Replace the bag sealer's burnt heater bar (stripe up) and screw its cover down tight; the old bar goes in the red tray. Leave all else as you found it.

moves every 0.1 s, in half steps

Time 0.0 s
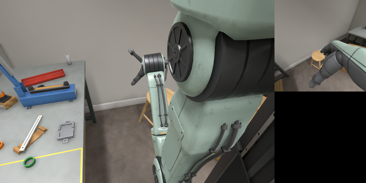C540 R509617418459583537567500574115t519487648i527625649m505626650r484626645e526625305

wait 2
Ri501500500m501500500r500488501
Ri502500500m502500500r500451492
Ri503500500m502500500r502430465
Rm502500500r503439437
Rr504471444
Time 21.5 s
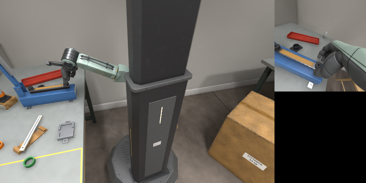C540 R393648451470595493477500597046t520521649i531587650m508587650r487549579e501625435

R501500494t499503500
R499500497t501504500
hold
hold
hold
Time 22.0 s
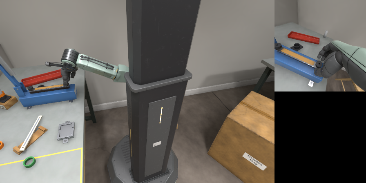C540 R393648450470595493477500597042t519525649i531587650m508587650r487549579e501625435

hold
R497500512
R498500525
R509500526
R520500524
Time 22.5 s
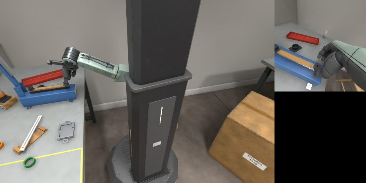C540 R394648454470595492477501597049t520519649i531587650m508587650r487549579e502625435

R518500530t499507499
R505500535t499509499
R488500532t501510499
R474502524t503510499
R467500510t505507499
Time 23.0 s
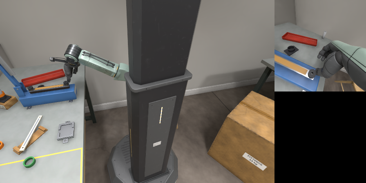C540 R393648461470595492477501597039t515528648i531587650m508587650r487549579e502625435

R465498496
R471498481t505499501
R481500472t504495501
R495502467t503492502
R510502467t500490502
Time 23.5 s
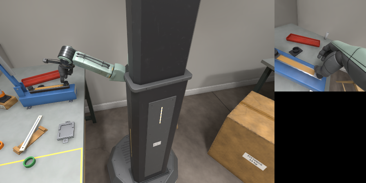C540 R387648456470595493477500597034t525534648i531587650m508587650r487549579e496625435

R524502475t497489502
R531502483t494489501
R528502481t491492500
R520500478t491497500
R509500484t495501500
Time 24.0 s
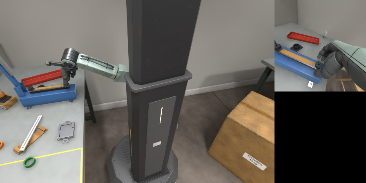C540 R393648450470595493477500597047t518521649i531587650m508587650r487549579e501625435

R501500494t500504500
hold
hold
hold
hold
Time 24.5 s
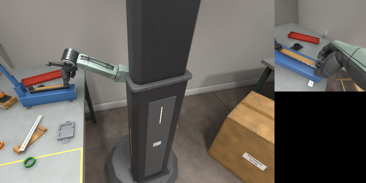C540 R393648450470595493477500597043t519525649i531587650m508587650r487549579e501625435

R496500514
R496500524
R507500525
R517500521t501504499
R516500524t500507499
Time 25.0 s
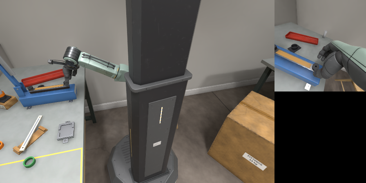C540 R394648454470595492477501597049t520519650i531587650m508587650r487549579e503625435

R512500527t500510499
R515500522t501512499
R518500510t502511499
R511500485t502507499
R496500463t500499500
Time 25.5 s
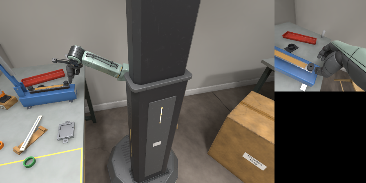C540 R398648456470595493477500597037t520531648i531587650m508587650r487549579e507625435

R479500458t500496500
R467500466501500498500t500495501
R476502481501502492500
R488500493503504484500
R493498497506506472500
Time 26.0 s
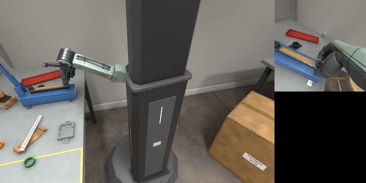C540 R393648450478598496480500598042t520526649i531587650m508587650r487549579e497625434

R493498495508508462500
R493500495505506467500
R494500498503504477500
R498498499501502487500
hold
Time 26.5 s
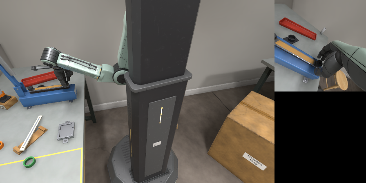C540 R392648449500600500484500599042t520526649i531587650m508587650r487549579e481622431

hold
hold
Rt500503500i500499500m500498500
R500500500500496500500t500506500i500496500m500495500
Rt500506500m500495500
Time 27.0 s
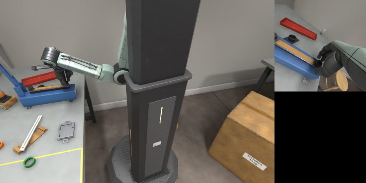C540 R393648449500600500482500598035t520529649i531585650m508583650r487549579e481622431

R502500501500496500500t500506500i500496500m500495500
R500500500500494500500t500505500i500496500m500495500
Rt500505500i500496500m500495500
R500500500500496500500t500505500i500496500m500495500
R500500500500496500500t499500500i500496500m500495500
